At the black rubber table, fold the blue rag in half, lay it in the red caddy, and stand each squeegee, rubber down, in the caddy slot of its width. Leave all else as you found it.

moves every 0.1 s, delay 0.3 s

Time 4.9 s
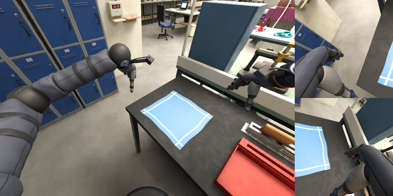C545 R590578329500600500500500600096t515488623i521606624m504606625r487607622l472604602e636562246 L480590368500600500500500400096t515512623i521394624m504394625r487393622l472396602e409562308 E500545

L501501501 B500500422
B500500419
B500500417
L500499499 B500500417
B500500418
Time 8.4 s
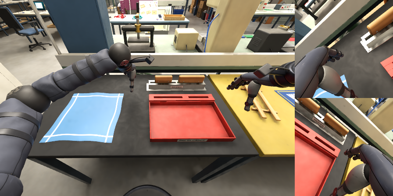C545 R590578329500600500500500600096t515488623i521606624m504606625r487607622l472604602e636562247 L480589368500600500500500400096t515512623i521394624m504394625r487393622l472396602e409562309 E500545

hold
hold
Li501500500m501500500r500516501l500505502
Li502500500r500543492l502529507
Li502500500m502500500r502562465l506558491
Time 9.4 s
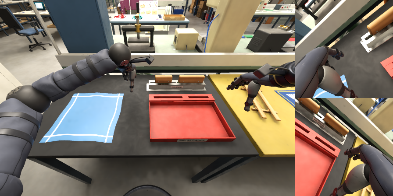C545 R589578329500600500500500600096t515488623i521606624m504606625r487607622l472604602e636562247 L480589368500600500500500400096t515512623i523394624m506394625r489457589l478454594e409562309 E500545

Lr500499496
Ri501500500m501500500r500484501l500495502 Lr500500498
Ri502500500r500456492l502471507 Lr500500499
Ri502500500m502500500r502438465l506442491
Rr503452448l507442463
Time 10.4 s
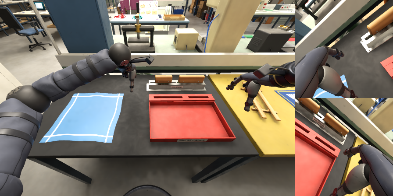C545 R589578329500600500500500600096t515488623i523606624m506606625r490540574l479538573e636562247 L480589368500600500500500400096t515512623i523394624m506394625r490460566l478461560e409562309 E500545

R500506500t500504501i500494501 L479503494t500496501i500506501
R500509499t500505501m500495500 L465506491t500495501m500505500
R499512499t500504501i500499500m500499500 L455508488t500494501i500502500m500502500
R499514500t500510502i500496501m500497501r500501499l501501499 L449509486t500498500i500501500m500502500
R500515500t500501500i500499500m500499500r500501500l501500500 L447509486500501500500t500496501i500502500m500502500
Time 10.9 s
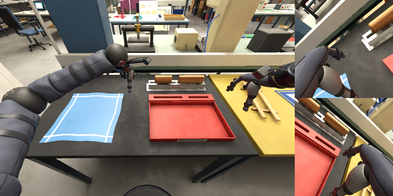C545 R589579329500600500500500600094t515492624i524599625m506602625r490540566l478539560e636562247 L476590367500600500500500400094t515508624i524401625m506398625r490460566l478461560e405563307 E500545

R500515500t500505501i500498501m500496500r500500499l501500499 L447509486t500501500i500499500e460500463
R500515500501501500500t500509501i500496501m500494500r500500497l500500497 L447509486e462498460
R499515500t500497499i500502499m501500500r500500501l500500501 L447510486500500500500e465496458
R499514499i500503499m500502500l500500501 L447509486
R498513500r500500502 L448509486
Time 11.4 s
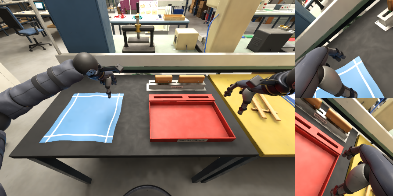C545 R590587329500600500500500600085t515498625i524597626m506599626r490540565l479539559e637558242 L450595360500600500499500400086t515503625i524403626m506402625r490460566l478461560e384566291 E500545

R498513500 L448509486
R497512500t500499500 L448510486500501500500
R495511500500501500500 L447509486
R491513501 L452510487
R486515502 L460511489
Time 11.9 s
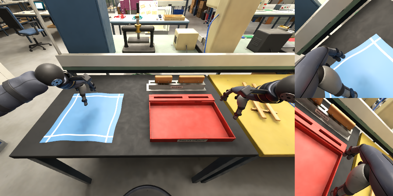C545 R589594329500600501501499600088t515495624i524598626m506598626r490540566l479539559e638556240 L422600353500600501499501400088t515504625i524402626m506402625r490460566l478461560e368563268 E500545

R475514503 L474509493
R464512504 L487506497
R457509505 L494504499
R455506505 L494503499
R455504505 L495503499
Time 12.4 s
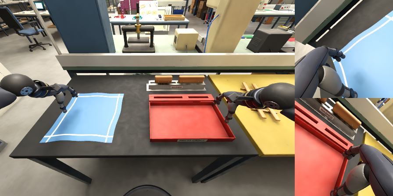C545 R582601330500600501502499600088t515495625i524598626m506598626r490540566l479539559e636567246 L399605346500600501498501400088t515504625i524402626m506402625r490460566l478461560e362559250 E500545

R455504505 L496503499501500500500
R455504505e466526540 L496503499
R455504504e466518538 L496503499
R455504504e472502537 L496503499
R456504505e477489537 L497503499
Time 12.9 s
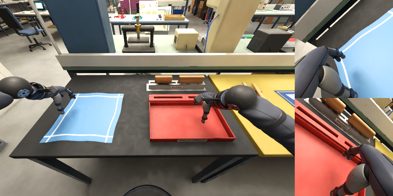C545 R559605333500600501502499600088t515495625i524598626m506598626r490540566l479539559e622587268 L396607346500600501498501400088t515504625i524402626m506402625r490460566l478461560e361558248 E500545

R456504505e478484536 L497503499
R455504504e474480536 L497503499
R455504504e474478534 L497503499
R456504505e470474533 L497503499
R456504505e469473531 L498503499
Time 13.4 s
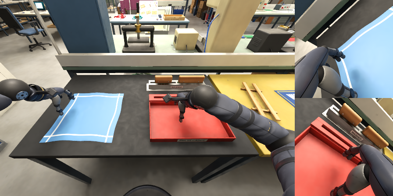C545 R535607335500600501502499600088t515495625i524598626m506598626r490540566l479539559e607588288 L394608345500600501498501400088t515504625i524402626m506402625r490460566l478461560e361558247 E500545

R456504505e466478527 L498503499
R455504504e463484523 L498504499
R455504504e461485520 L497503499
R456504504e459491516 L498503499
R456504505e458493513 L498503500
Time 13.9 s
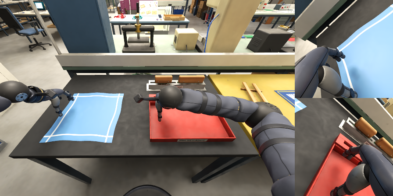C545 R511609338500600501502499600088t515495625i524598626m506598626r490540566l479539559e590575305 L393610345500600501498501400088t515504625i524402626m506402625r490460566l478461560e361557246 E500545

R455504505e457487512 L498504500
R455503505 L498504499
R456503504 L497503499
R456504504 L498503499
R456504504 L498503499
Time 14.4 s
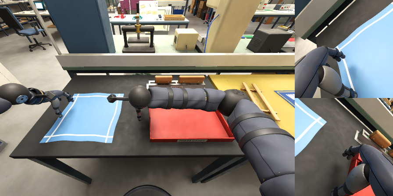C545 R487612340500600501502499600088t515495625i524598626m506598626r490540566l479539559e568569314 L392612345500600501498501400088t515504625i524402626m506402625r490460566l478461560e361557245 E500545

R456504504e457489498 L499503499
R458504504 L498503500
R463504504 L499503500
R474508503 L499507499
R485511502 L499511499
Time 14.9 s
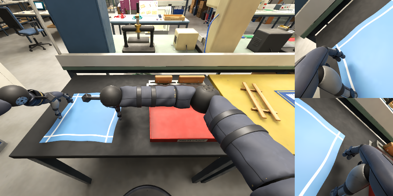C545 R464614343500600500502500600088t515495625i524598626m506598626r490540566l479539559e544566315 L391614344500600501498501400088t515504625i524402626m506402625r490460566l478461560e361557245 E500545

R494514501 L499514500
R498515500 L500515500
R500511500 L500511500
hold
Rm501500500
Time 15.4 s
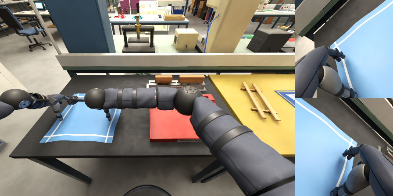C545 R451618344500600501502499600088t515495625i524598626m506598626r490540566l479539559e532566312 L390619344500600501498501400088t515504625i524402626m506402625r490460566l478461560e361558245 E500545

hold
Lt500500499
L500505500
R501505500t500502500i500498500m501497501 Lt500498500i500502500m501503501
Rt500511500i500490500m500488501 Lt500489500i500510500m500511500
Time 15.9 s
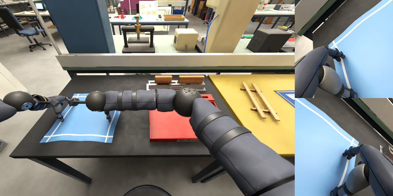C545 R451620345500600501502499600088t515495625i524598626m506598625r490540566l479539559e531567312 L390620345500600501498501400088t515505625i524402626m506402625r490460566l478461560e361559246 E500545

Rt500512500i500489500m500487501 L500505500t500485501i500511500m500513501
Rt500513500i500489500m500497501 Li500511500m500503501
Rt500499500i500489500m500501500 Lt500499501i500511500m500497500
Ri500489500m500501500 Li500511500
Rt500504501i500501500m500499500 Lt500496501i500499500m500501500
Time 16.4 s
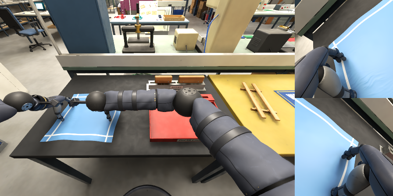C545 R451620345500600502502498600078t515499624i524588626m506596625r490540566l479539559e531567312 L390620345500600502498502400077t515501624i524412626m506406625r490460566l478461560e361559246 E500545

Rt500513500i500498499m500495500r500500499l500500499 Lt501488500i500499500m500506500r500500498l501499498
Rt501522500i499495500m500492500r500500497l501500497 Lt501479500i499502500m500510500r500500497
Rt501525499i499492499m500489500 Lt502476499i499505499m500511499r500500497l501500497
Rt501524499i499492500m500489500r500500497l501501497 Lt502476498i499507499m500510499r500500497l501500497
Rt501523497i500492499m500490499r500500497l501500497 Lt502477498i500508499m500508499r500500497
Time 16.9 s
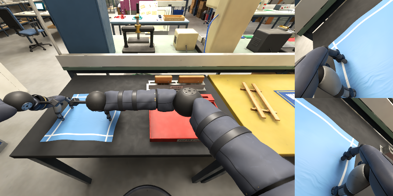C545 R451620345500600501502499600072t515502624i524582625m506596625r490540565l479539559e531567313 L390620345500600502498502400071t514498625i524419626m506406625r490460565l479461559e361559246 E500545

Rt501522497i500492499m500490499l500500498 L500506504t502477497i500508499m500508499r500500497l500500498
Rt502521497i500492499m500490499r500500497l500500498 Lt502478497i500508499m500508499r500500497l500500498
Rt502518497i500492499m500490499l500500498 Lt502478496i500507499m500507499l500500498
Rt501516497i500493499m500491499r500501497l500501498 Lt502480496i500507499m500507499r500499497l500499498
Rt501512498l500501498 Lt501487498m500505500l500499498
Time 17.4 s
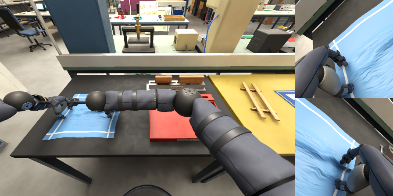C545 R451620344499600500502500600040t515521624i523569624m506582624r490540561l479539554e531567313 L390620344500600501498501400044t514484624i523430624m506421624r490460560l479461555e361559246 E500545

Rt501507499i500499500m500498500r500501498 L500504501t500498501i500503501
Rt501504500i500500501m500500501r500501499l500501499 Lt499504502m500500501r499499499l500499499
Rt500502500i500501501m500501501 Lt499505502m500500501
Rt500501500m500501501r499501500l500501501 Lt499504501r499498500l500499500
Rr499501502l500500502 Lt500504501r500499502l500500502
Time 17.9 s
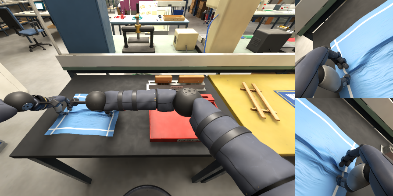C545 R451620344499600500502500600025t515527623i523562623m506573624r490541557l478540552e531567312 L390621345500600502498502400018t516466622i523437624m506429623r491459557l479460552e361559246 E500545

Rt500506499i500499500m500499500 L500504499t500499500i500503500m500503500
R501503502t501511498i500496500m500497500r500500501 L500503499t500494498i500506499m500505499
Rt501513497i500496499m500496499r500500499l501500499 Lt500492498i500507499m500505499r500500499l501500499
Ri500496499r500501498 L500503500t500493498i500508498m500504499r500499498
R501502501t500509498i500496499m500496499r500501498l500501498 Lt500495499m500503500l500499498
Rr500501498 Lt500496499i499507498m500503500r500499498
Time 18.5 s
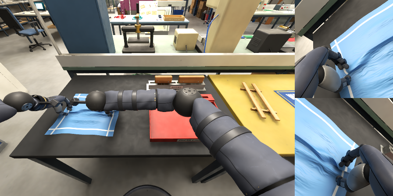C545 R451620344500600500502500600025t515527623i523561624m506572624r490542559l478541553e531567312 L390620345500600502498502400017t516467622i523437625m506432624r490458559l478459553e361558245 E500545

Ri499497500
Rt501503500i499497500m500498500 Lt500497500i499504500m500502500
Rt501504499i500496499m500498500 Li500504500m500502500
Ri500496499m500497500 Lt500497500i500505499m500502500
R501500500t501505499i500495499 L500501499t500496499i499506498m500503499
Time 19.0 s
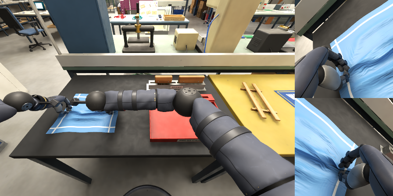C545 R451620344500600501502499600008t515539621i523557623m506567623r490543556l478542551e531567312 L390620344500600502498502400004t516459621i523444624m506437623r490457556l478458551e361558245 E500545

R501498499 L500499499i499506498
R501495499i499495499m500498500 L500496499t500496499m500502500
R501493500t500506499i499494499m500497500 L500492499i499506498
R501488500 L500488500m500501500
R500484500t500506498i499494498m500498500 L500484500t501496499m500502500
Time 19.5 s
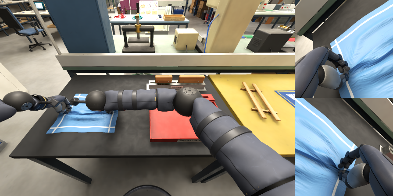C545 R451620344500600501502499600005t516540622i524556624m506565623r490543556l478542551e532567312 L390620344500600501498501400000t516458621i523446624m506441623r490457556l478458551e361558245 E500545

R500481500t501507498i498493498m499497500 L500481500t501495499i499506499
R500480499 L500479500
R501481499i499493498 L500481499t501494498i499507498m500501500
R500483500t501508497i499492497m500498499 L500483499i499507498m500502500
R500489500 L501489500
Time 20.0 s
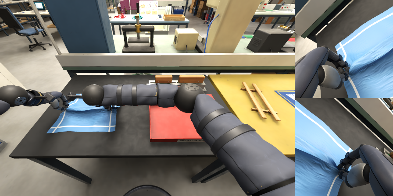C545 R451612344500600501502499600001t515542622i523555625m506561624r490543556l478542551e532563312 L390612344500600502498502400000t515457622i523446625m506443623r490457556l478458551e361557244 E500545

R500495500 Lt500505503i500502501m500500502r500503510l501503508
Lt500504503i500503500m500501502
L500500500i500501500m500502502
Lt501498501m500504501
Lt501502500i500495500m500499500l500500501
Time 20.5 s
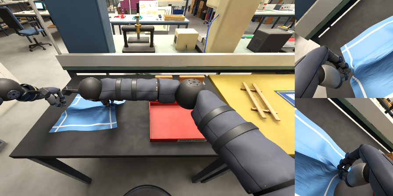C545 R451606344500600501502499600000t515542622i524554625m506560623r490543556l478542551e532559313 L390607344500600501498501400000t514458623i524449626m506444624r490459561l479460555e361556244 E500545

Lt501512500i501486500m500490499
Lt501520500i500481500m500484499
Lt500526500i501475500m500481500
Li499482500m500481501
Li499488500
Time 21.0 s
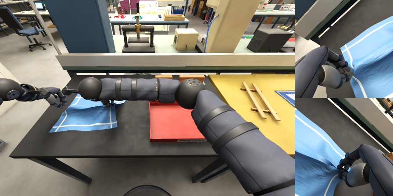C545 R451606344500600501502499600000t515542622i524554625m506560623r490543556l478542551e532559313 L390607344500600501498501400009t515465624i524442625m506440625r490460566l479461560e361556244 E500545

Lm500493500
Lt500502500
hold
hold
hold
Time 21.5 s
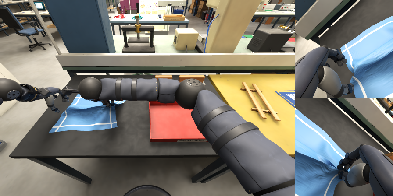C545 R451606344500600501502499600000t515542622i524554625m506560623r490543556l478542551e532559313 L390607344500600501498501400054t515488624i523419626m506418625r490460566l479461560e361556244 E500545

L503502502
L507506504
L509509505
L509509505
L508509504
L507509503
L505510502
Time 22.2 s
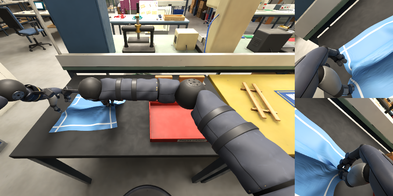C545 R451606344500600501502499600000t515542622i524554625m506560623r490543556l478542551e532559313 L392609345500600501498501400055t515489624i523419626m506418625r490460566l479461560e361557246 E500545

L503512501
L501513500
L500513500
L500512500
L500512500
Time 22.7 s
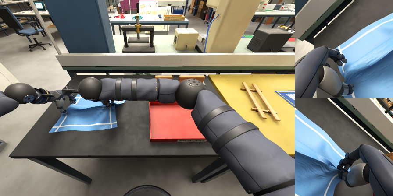C545 R451606344500600501502499600000t515542622i524554625m506560623r490543556l478542551e532559313 L395614347500600501498501400055t515489624i523419626m506418625r490460566l479461560e362560248 E500545

L500508500
hold
hold
hold
hold
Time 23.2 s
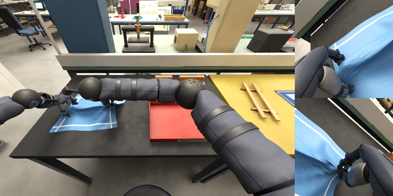C545 R451606344500600501502499600000t515542622i524554625m506560623r490543556l478542551e532559313 L395620347500600501498501400055t515489624i523419626m506418625r490460566l479461560e362561249 E500545

hold
L500501500
L499502500t500495500i500504500m500504500
Lt500494500i500505500m500505500
Lm500505500
Li500506500m500505500
L499502500500500500500t500499500i500506500m500505500
Li500506500m500505500
Li500506500m500505500
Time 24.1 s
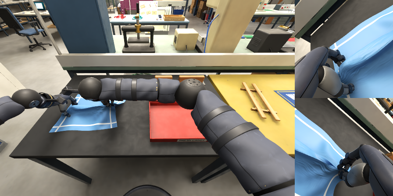C545 R451606344500600501502499600000t515542622i524554625m506560623r490543556l478542551e532559313 L395620347500600501498501400050t515488624i523423626m506423625r490460566l479461560e362561249 E500545

L500502500i500507499m500505500
Li500508499m500505500
Li500508499m500505500
Li500505500m500505500
Li500504500m500506499
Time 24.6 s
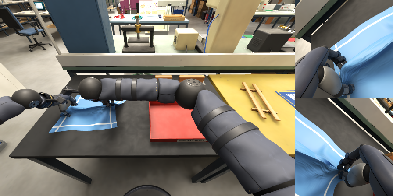C545 R451606344500600501502499600000t515542622i524554625m506560623r490543556l478542551e532559313 L395620347500600501498501400044t515489624i524430626m506430625r490460566l479461560e362561249 E500545

Li500504500m500501499
Li500505500
Li500505500
Li500505500
Li500506500
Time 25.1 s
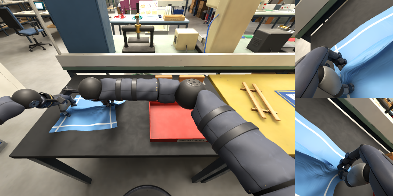C545 R451606344500600501502499600000t515542622i524554625m506560623r490543556l478542551e532559313 L395620347500600501498501400036t515487624i524438625m506434625r490460566l479461560e362561249 E500545

Li500507499
L500502499t500495500i499503499
Lt500489499i499504498m500503499r500500499l500500499
Lt501484498i498505497m500506498r500500497l501500497
Lt501482497i499506498m500507498
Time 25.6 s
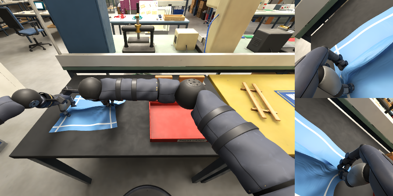C545 R451606344500600501502499600000t515542622i524554625m506560623r490543556l478542551e532559313 L395620347500600502498502400034t515487624i525443626m506433625r490460566l479461560e362561249 E500545

Lt501485498i499505499r500500497l501499497
Li499504500m500504500r500500497l501499497
Lt500492499i499505499m500504500
Lt500493499i499505499m500504500r500500497l500500498
Lt500493499i499506499m500504500l500500498
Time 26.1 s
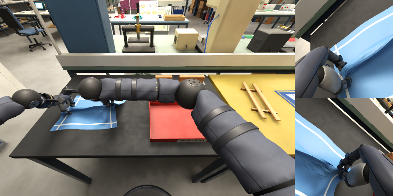C545 R451606344500600501502499600000t515542622i524554625m506560623r490543556l478542551e532559313 L395620347500600501498501400011t516471623i523450623m506440623r490460562l479460556e362561249 E500545

Lt500492498i499507498m500504499r500499497l500500498
Lt500491498i499508498m500504500l500499498
Lt501490497m500504499r500499498
Ll500499499
Lt501489497m500503499r499499499l500499499
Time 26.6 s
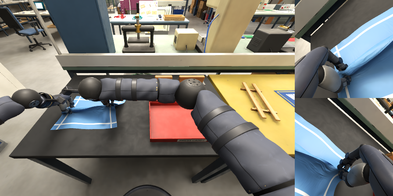C545 R451606344500600501502499600000t515542622i524555625m506560623r490543556l478542551e532559313 L395620347500600501498501400004t516468623i523453624m506446623r490459558l479460553e362561249 E500545

hold
Lr500499499
L500499499t501489497m500502500r500499499
L500497499
L500494500
L500491500t500489497m499503499
L500487500r500499500
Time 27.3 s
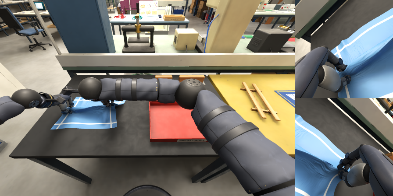C545 R451606344500600501502499600000t515542622i524555625m506560623r490543556l478542551e532559313 L395620347500600501498501400000t516467623i524453625m506450622r490458556l478458551e362561249 E500545

L500483500
L500480500
L500479500t501489497
L500481499
L501484499
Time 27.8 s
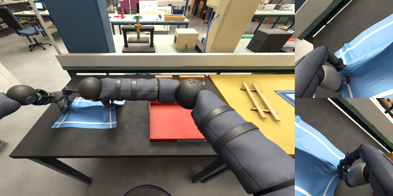C545 R451606344500600501502499600000t515542622i524554625m506560623r490543556l478542551e532559313 L395615347500600501498501400000t516466623i524453625m505451623r490457556l478458551e362560248 E500545

L501491500
hold
hold
hold
R502487499 L502488499
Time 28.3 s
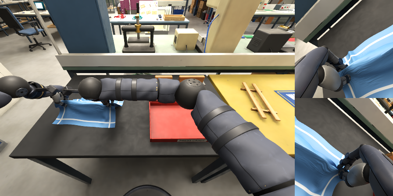C545 R451606344500600501502499600000t515542622i524554625m506560623r490543556l478542551e532559313 L395606347500600501498501400000t516466623i524453625m505451623r490457556l478458551e361559248 E500545

R505474498e505479503 L505475498
R508461498e508466502 L508461498e500499501
R510455498e509457501 L510455497e500495509
R512451497e511452498 L512452497
R515452496e514455496 L515452496
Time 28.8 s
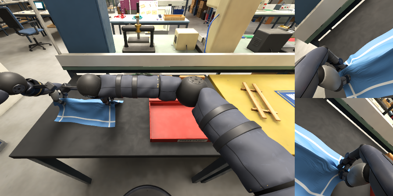C545 R452601344500600501502499600000t515542622i524554625m506560623r490543556l478542551e533555313 L396601346500600501498501400000t516466623i524453625m505451623r490457556l478458551e362558248 E500545

R522456495e522458495 L522456494
R531462493e530465496 L530462492
R540472490m500499500e539476498 L540473490
R546482488 L547482488
R550492488 L550492487499499500500
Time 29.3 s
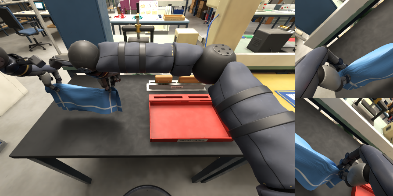C545 R460577342500600501502499600000t515542622i524554625m506559623r490543556l478542551e541532312 L403577345500600501498501400000t516466623i524453625m505451623r490457556l478458551e363556255 E500545

R551498488 L551498486
R551501488499499500500 L552501486
R551502487 L551502486
R552503487 L551502486
R552503487 L551502486e526492537
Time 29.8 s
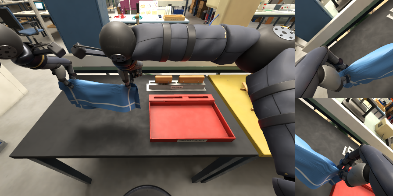C545 R483568336500600501502499600000t515542622i524554625m506559623r490543556l478542551e564525311 L427569338500600501499501400000t516466623i524453625m505451623r490457556l478458551e368556270 E500545

R551502487 L552502486499500500500e527482534
R550501487 L552502485e530472532
R551501487 L551501485e532468529
R551502487499499499500 L551502486e536466527
R551503487 L551502486e539462523
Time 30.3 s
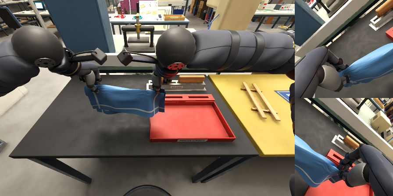C545 R511569329499600501501499600000t515542622i524554625m506559623r490543556l478542551e592528303 L454569330500600501499501400000t516466623i524453625m505451623r490457556l478458551e381552289 E500545

R551502488 L551502486e545466522
R551502487 L551502485e549468519
R551502487 L551502486500499500500e552472517
R551502487 L550501486e555475513
R550502487 L550502486e555474507
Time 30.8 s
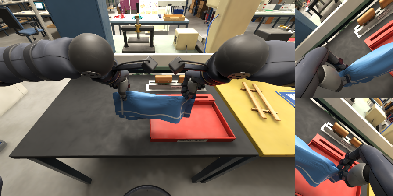C545 R538571322500600500500500600000t515542622i524554625m506559623r490543556l478542551e617535285 L481571323500600500499500400000t516466623i524453625m505451623r490457556l478458551e401534303 E500545

R549502488 L549502486499500499500e552479504
R546502488 L546501487e550488503
R537501491 L536501489
R526500494500499500500 L525501493
R512500497 L512501497
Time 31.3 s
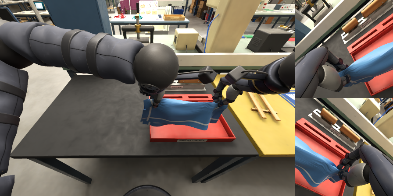C545 R565572315500600500500500600000t515542622i524554625m506559623r490543556l478542551e634545255 L508572316499600500500500400000t516466623i524453625m505451623r490457556l478458551e429520309 E500545

R503500499 L503500499
hold
hold
hold
hold
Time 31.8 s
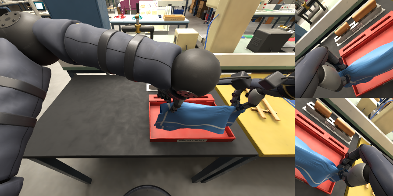C545 R577573312500600500499500600000t515542622i524554625m506559623r490543556l478542551e637550240 L520573312500600499501499400000t516466623i524453625m505451623r490457556l478458551e442519309 E500545

hold
hold
hold
hold
R499509499 L500509499501500500500
